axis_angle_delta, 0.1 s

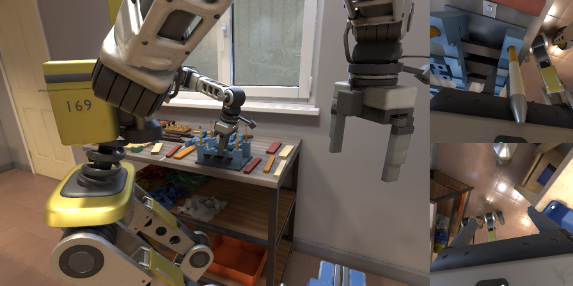R 398 -284 231, 0 0 -100, 0 -100 0, 110. L 289 253 62, -20 17 -97, -63 -77 0, 21. Base. Camera 86 -614 402, 19 93 -33, 98 -21 -4

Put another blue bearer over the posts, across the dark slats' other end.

left position: 0.0 0.0 0.0; rotation: 0.48 0.88 -0.03 0.1; gripper: 3.4
base: 0.0 0.0 0.0
